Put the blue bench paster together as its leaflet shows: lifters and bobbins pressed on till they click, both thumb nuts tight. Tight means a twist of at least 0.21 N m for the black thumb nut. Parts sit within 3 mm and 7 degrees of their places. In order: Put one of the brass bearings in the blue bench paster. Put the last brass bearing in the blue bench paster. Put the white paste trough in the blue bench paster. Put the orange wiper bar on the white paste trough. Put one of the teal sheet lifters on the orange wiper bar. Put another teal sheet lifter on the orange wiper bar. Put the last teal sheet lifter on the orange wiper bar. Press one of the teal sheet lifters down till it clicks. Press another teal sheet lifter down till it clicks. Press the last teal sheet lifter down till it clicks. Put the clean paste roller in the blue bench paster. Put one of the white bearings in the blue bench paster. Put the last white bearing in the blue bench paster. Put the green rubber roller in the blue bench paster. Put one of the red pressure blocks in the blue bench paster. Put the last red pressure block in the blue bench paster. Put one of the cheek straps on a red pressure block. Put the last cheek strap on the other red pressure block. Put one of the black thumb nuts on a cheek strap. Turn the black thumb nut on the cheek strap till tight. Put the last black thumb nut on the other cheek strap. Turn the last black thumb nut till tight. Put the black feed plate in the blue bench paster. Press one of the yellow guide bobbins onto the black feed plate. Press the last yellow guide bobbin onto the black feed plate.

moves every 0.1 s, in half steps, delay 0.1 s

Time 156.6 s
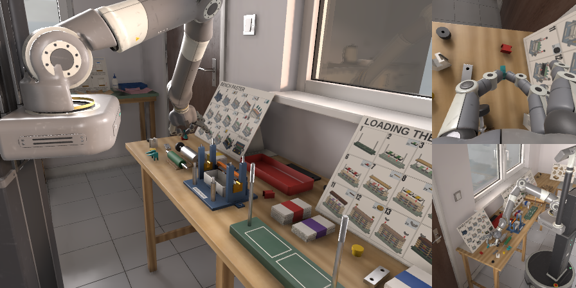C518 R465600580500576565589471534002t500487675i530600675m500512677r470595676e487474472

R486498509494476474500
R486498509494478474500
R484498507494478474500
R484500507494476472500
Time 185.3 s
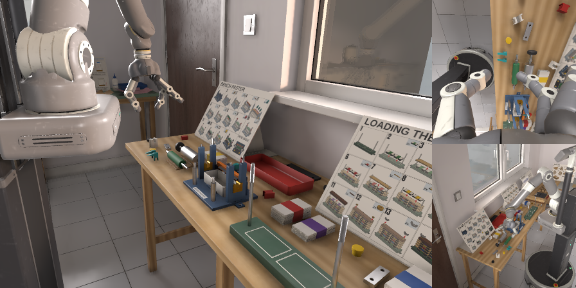C518 R434566542504600501588496547053t500460676i530625657m500537678r470625657e420431471

R500592500
R500588498
R500578498
R500564500
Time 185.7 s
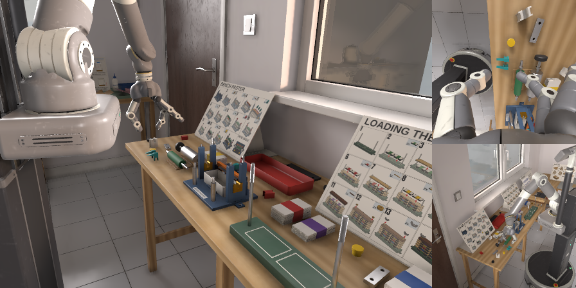C518 R434584542504600501588496547053t500460676i530625657m500537678r470625657e421438480

R500552500
R498536500
R500522500
R500510500502500500500
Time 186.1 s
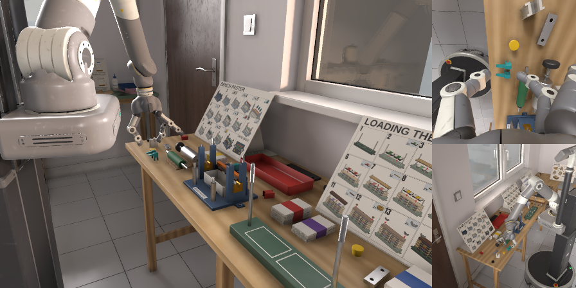C518 R434596542504600501588496546053t500460676i530625657m500537678r470625657e421445487

hold
hold
hold
hold
